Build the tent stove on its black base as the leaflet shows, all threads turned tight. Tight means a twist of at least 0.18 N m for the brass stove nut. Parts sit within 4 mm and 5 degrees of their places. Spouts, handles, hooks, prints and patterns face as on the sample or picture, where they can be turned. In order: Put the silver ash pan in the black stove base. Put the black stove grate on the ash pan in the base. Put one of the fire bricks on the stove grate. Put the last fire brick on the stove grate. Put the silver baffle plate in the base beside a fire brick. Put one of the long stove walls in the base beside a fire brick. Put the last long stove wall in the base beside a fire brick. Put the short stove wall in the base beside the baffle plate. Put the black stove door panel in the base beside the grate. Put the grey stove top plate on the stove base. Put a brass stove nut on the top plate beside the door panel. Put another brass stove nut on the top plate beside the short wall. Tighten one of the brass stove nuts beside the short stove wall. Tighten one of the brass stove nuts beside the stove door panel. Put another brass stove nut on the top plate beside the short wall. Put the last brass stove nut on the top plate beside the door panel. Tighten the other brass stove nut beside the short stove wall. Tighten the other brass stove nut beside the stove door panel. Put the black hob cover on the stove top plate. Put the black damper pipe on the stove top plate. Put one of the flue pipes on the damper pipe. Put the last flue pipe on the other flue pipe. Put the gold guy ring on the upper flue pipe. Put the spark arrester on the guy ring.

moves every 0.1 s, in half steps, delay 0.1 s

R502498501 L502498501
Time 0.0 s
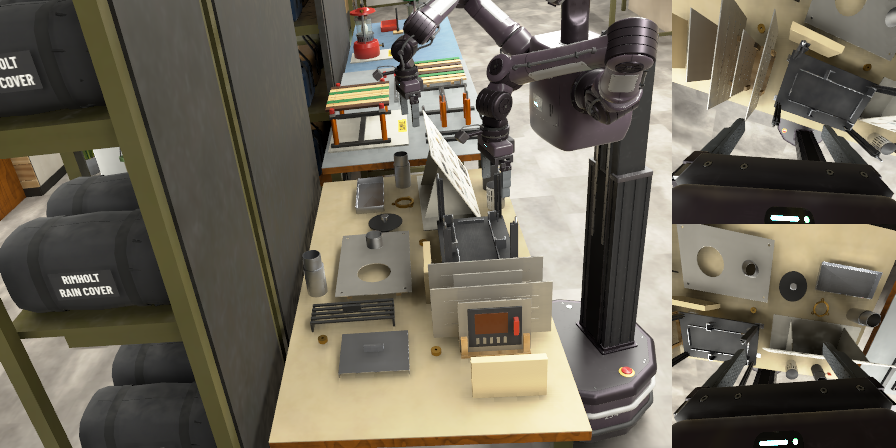C529 R532675710500600500480500598110e584594766 L575688608500600500481500598110e637598569

R502494501 L502494501
R504484502e497486497 L502484501e495484502
R504468502e496468498 L504468502e495468502
R502456501e497458497 L504456502e497458503
R502448501e499456493 L504448502e498456504
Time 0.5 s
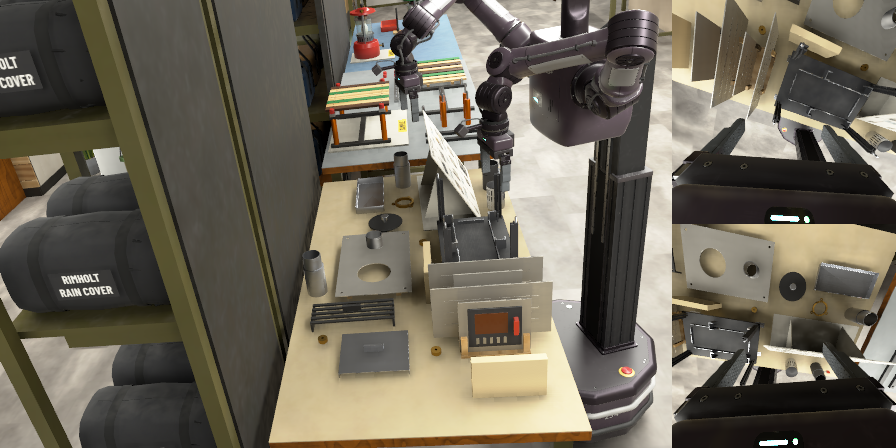C529 R532670710500600500480500598110e584590766 L575683608500600500481500598110e637594569

R502452501e498458495 L502452501e497458503
R502460501e497460497 L502458501e495458502
R502460501e497460497 L502460501e495458502
R502458501e497460497 L502458501e495458502
R504458502e497460497 L502458501e495458502
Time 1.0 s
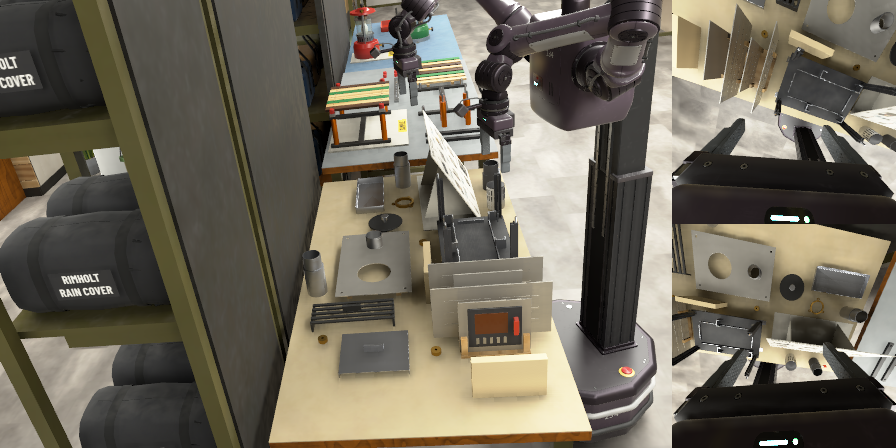C529 R532657710500600500480500598110e584578765 L575670608500600500481500598110e638582569

R504460502e497460497 L502460501e495460502
R502462501e495462496 L502462501e495460502
R502468501e493466497 L502468501e491462500
R502482501e492476499 L502482501e489474500
hold
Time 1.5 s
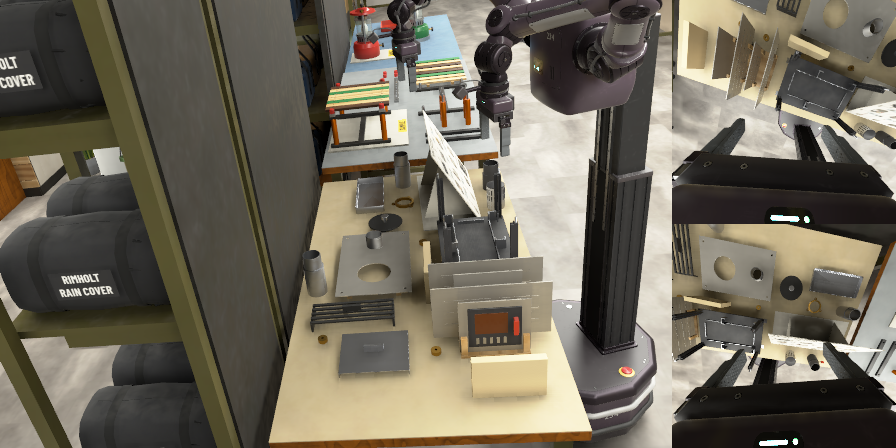C529 R532648710500600500480500598110e584568765 L575661608500600500481500598110e637571569

hold
hold
L504496502
hold
B503500500
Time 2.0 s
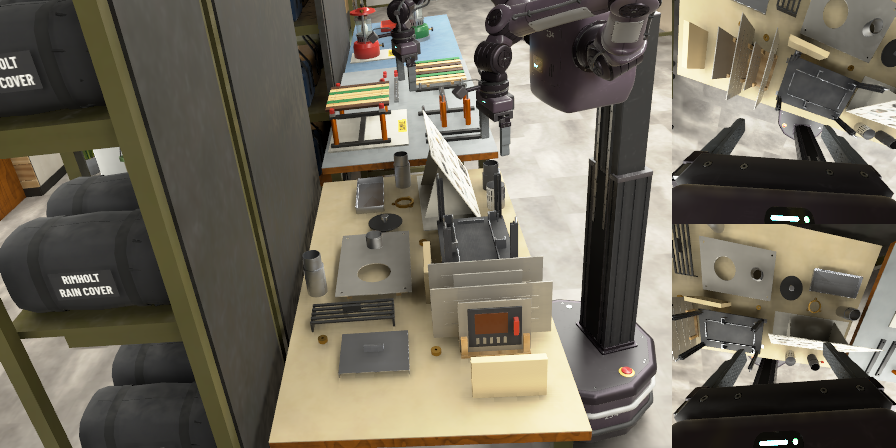C529 R532648710500600500480500598110e583566766 L575660608500600500481500598110e637570569

B511501500
B522501500
B532502500
B538502501
B539503501
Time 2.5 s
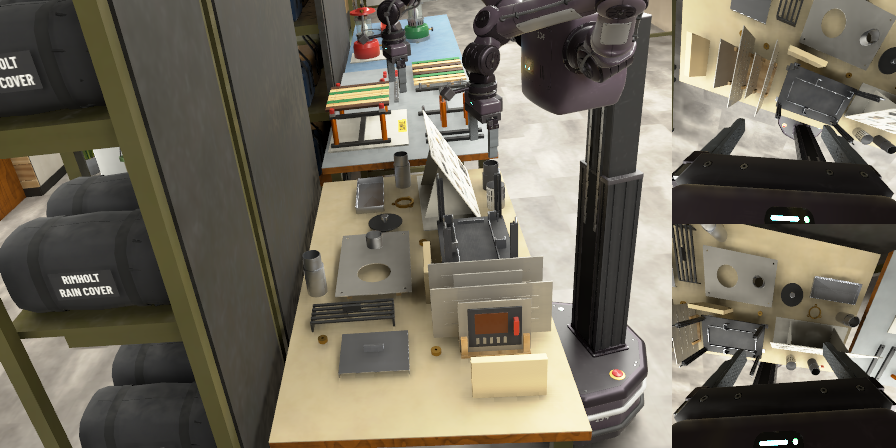C529 R522647708500600500480500598110e575566763 L565660606500600500480500598110e628570567

B535502500
B527502500
B516501500
hold
R512494503
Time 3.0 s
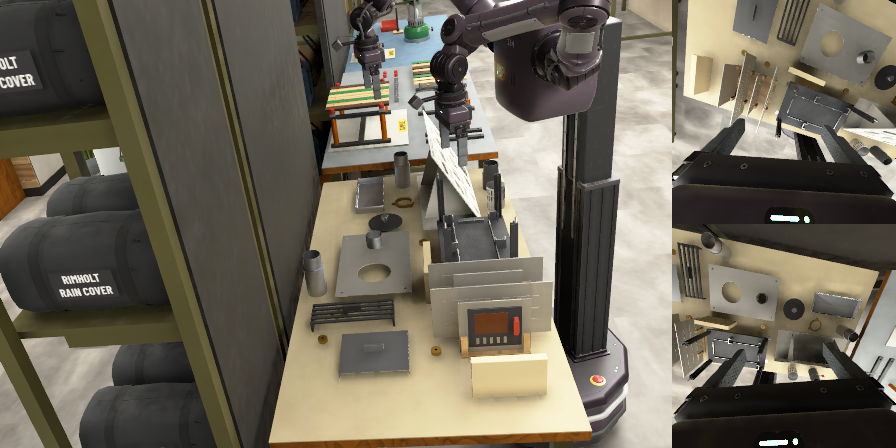C529 R506648703500600500480500598110e559566759 L550661601500600500480500598110e613570562

hold
hold
hold
hold
hold
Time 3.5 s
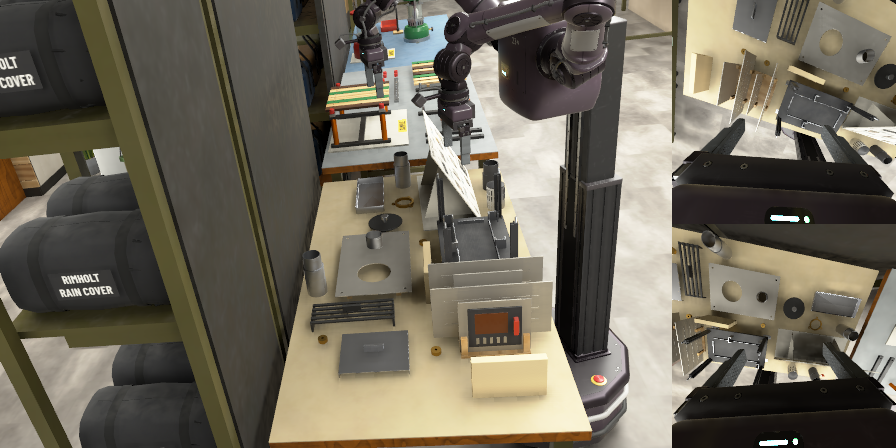C529 R508647704500600500480500598110e559566759 L551660602500600500480500598110e612570562

hold
hold
hold
hold
R498500504
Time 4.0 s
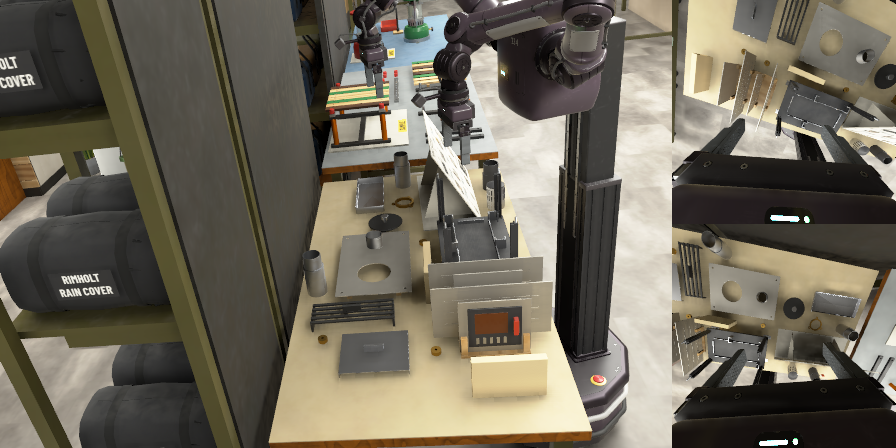C529 R508647704500600500480500598110e559566759 L551660602500600500480500598110e612570562

R496498509
R495494517499502502500
R494490528500502504500e513496510
R492488538499502506500e518492513
R491486544498504505500e520492515
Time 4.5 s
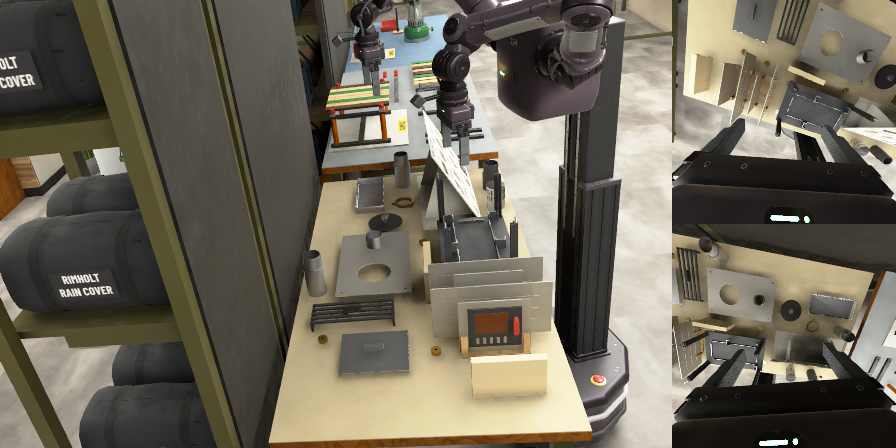C529 R505646708498600500481500598110e560566761 L551660602500600500480500598110e612570562

R489486550498504505500e522494519
R486486557499504506500e525496522
R487484564499504508500e531498525
R491484570497504507500e537498530
R495486575494504508500e540502533
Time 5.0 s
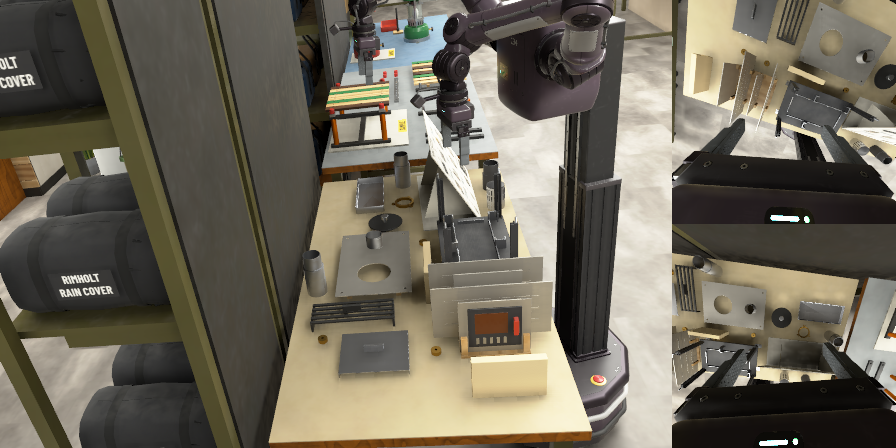C529 R501642724492600498485501599110e569565768 L551660602500600500480500598110e612570562

R499488576494504508500e541506536
R503492578494502508500e541510536
R505498579492502508500e543512536
R509504574490502509500e544518539
R511510568488500508500e545526542
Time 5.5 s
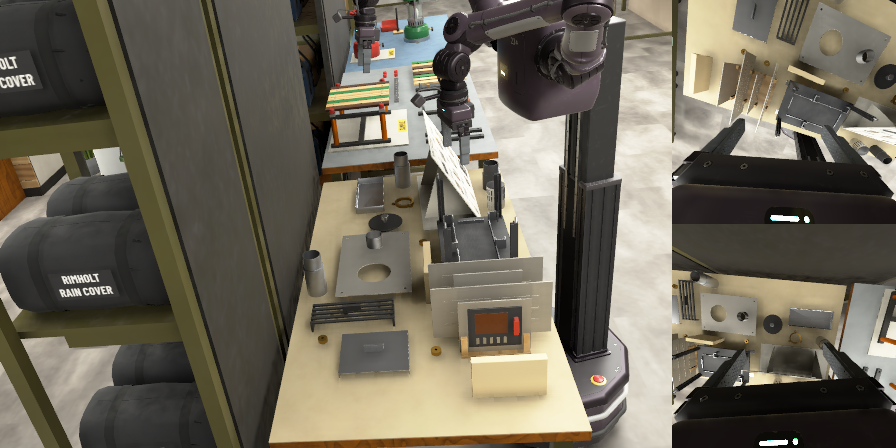C529 R501641746484598490487508599110e582567779 L551660602500600500480500598110e612570562

R516518564486498507500e542532538
R517526556486496507500e540536538
R518534547485494509500e538544539
R517542540485490509500e532554541
R516550533485486509500e523560537
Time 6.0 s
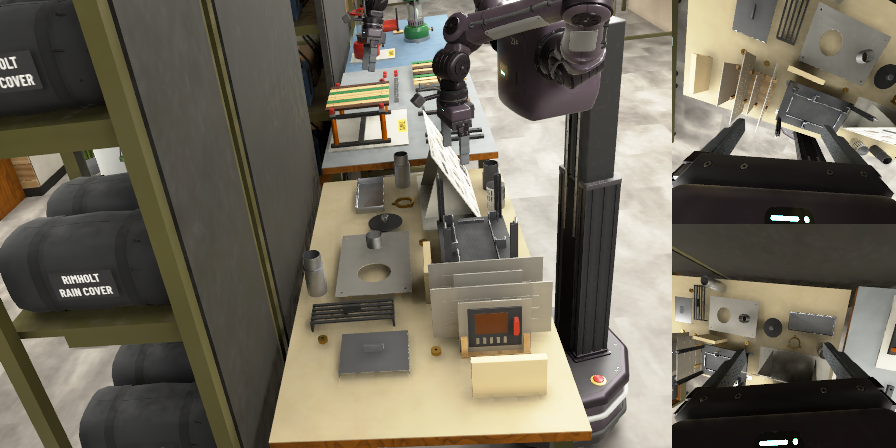C529 R505648762478594475482521596110e595577791 L551660602500600500480500598110e612570562

R515560526488482508500e513566534
R513568515490478509500e506572531
R511574500491474509500e498572525
R509576484494470508500e488572521
R508574466496466509500e479576517
